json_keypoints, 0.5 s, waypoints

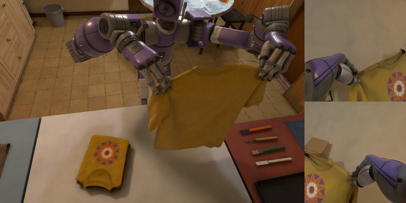R 630 -152 1340, 51 45 -73, 78 11 61, 0, tips 17 39 125, 23 51 126, 7 49 126, -12 47 122. L 628 144 1342, 51 -45 -73, -78 11 -62, 0, tips 17 -40 125, 22 -53 126, 6 -48 126, -12 -47 122. Base. Camera 948 -264 1695, -60 16 -79, 18 98 5
{"right": {"points": [568.7, -206.9, 1427.9, 621.7, -153.4, 1334.0, 637.4, -151.3, 1346.2], "thumb": [17.5, 38.7, 125.5], "index": [23.1, 51.4, 126.0], "middle": [7.5, 49.2, 126.3], "ring": [-12.2, 46.9, 121.7]}, "left": {"points": [566.1, 197.6, 1430.1, 620.0, 145.0, 1336.2, 635.6, 142.8, 1348.5], "thumb": [16.5, -40.2, 125.4], "index": [22.1, -52.7, 126.3], "middle": [5.5, -47.9, 125.6], "ring": [-12.3, -46.8, 121.9]}, "base": [0.0, 0.0, 0.000]}

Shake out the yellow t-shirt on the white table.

{"right": {"points": [568.3, -207.2, 1427.9, 621.4, -153.7, 1334.0, 637.0, -151.5, 1346.3], "thumb": [19.4, 74.1, 108.2], "index": [18.6, 30.5, 116.3], "middle": [5.1, 38.4, 120.5], "ring": [-12.2, 47.2, 121.7]}, "left": {"points": [565.6, 197.8, 1430.3, 619.5, 145.2, 1336.4, 635.1, 143.0, 1348.7], "thumb": [19.5, -74.9, 107.8], "index": [18.8, -31.2, 116.1], "middle": [5.2, -37.2, 119.8]}, "base": [-0.1, 0.1, 0.000]}
